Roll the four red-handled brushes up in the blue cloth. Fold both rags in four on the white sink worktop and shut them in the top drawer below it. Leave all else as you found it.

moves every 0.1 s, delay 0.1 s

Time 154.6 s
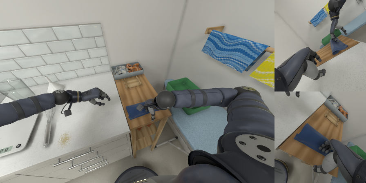C546 R519626325505599484470516594061t515509624i521585625m504585625r488585622l474583611e606574312 L452617340545587521421550463017t515475624i515431625m506456574r490460566l478461560e378557259 E480546

R499504504
R499502502
hold
hold
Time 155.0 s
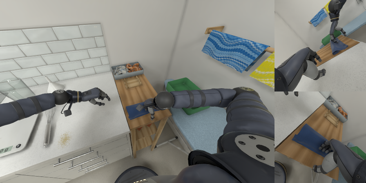C546 R519627327505599486470515594061t515509624i521585625m504585625r488585622l474583611e605574312 L452617340545587521421550463017t515475624i515431625m506456574r490460566l478461560e378557259 E480546

hold
R500500500
R500501500
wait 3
R500501500
hold
hold
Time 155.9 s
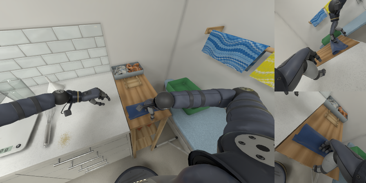C546 R519628327505599486470515594061t515509624i521585625m504585625r488585622l474583611e605575312 L452617340545587521421550463017t515475624i515431625m506456574r490460566l478461560e378557260 E480546

Rm501499500
R500500499
R501500498
R502501496
R502500495
R501500495
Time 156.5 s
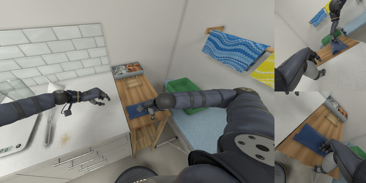C546 R519628326505599486470514594060t515509624i521585625m504584625r488585622l474583611e606575311 L452617340545587521421550463017t515475624i515431625m506456574r490460566l478461560e378557259 E480546

R501500496i499499500
R501500496
R502500495i500499500
R502500495
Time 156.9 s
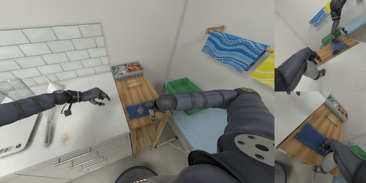C546 R520628324505599486470515594060t515509624i520585625m504584625r488585622l474583611e606575311 L452617340545587521421550463017t515475624i515431625m506456574r490460566l478461560e378557259 E480546

hold
hold
hold
hold
R501499498499500500500
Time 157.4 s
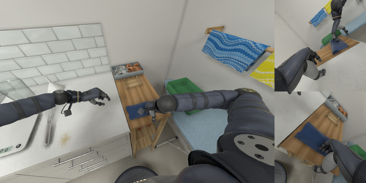C546 R520628323505599486470515594060t515509624i521584625m504584625r488585622l474583611e607575310 L452617340545587521421550463017t515475624i515431625m506456574r490460566l478461560e378557259 E480546

R502498496498500500500
R502498495497500499500
R501498495496500499500
R501499496496500499500
